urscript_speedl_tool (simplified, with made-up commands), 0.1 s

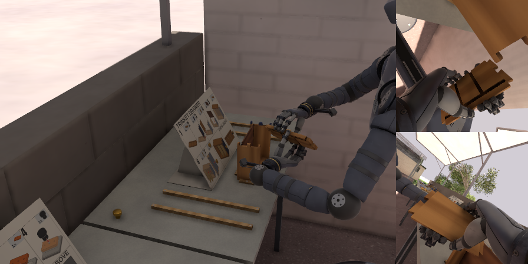R 319 736 1432, -48 67 -56, -52 -74 -43, 85, tips 15 -2 125, 21 98 126, 4 97 125, -12 96 122, -27 94 108. L 334 741 1402, 50 -66 55, -51 -75 -43, 85, tips 15 2 125, 21 -98 126, 3 -98 125, -12 -97 122, -28 -95 106. Base. Camera 946, -1 45 89, 100 3 0

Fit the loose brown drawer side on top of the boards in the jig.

right: speedl(in_tool([0.000, 0.000, 0.000, 0.00, 0.00, 0.00]), a=5)
right: rq_move(70)
right: set_thumb([0.000, 0.000, 0.000])
right: set_index([0.000, 0.000, 0.000])
right: set_middle([0.000, 0.000, 0.000])
right: set_ring([0.000, 0.000, 0.000])
right: set_little([0.000, 0.000, 0.000])
left: speedl(in_tool([0.000, 0.000, 0.000, 0.00, 0.00, 0.00]), a=5)
left: rq_move(70)
left: set_thumb([0.003, 0.061, 0.000])
left: set_index([0.000, -0.040, 0.000])
left: set_middle([0.002, -0.019, -0.001])
left: set_ring([-0.007, -0.019, -0.007])
left: set_little([-0.001, 0.012, 0.011])
set_base([0.000, 0.000, 0.00])
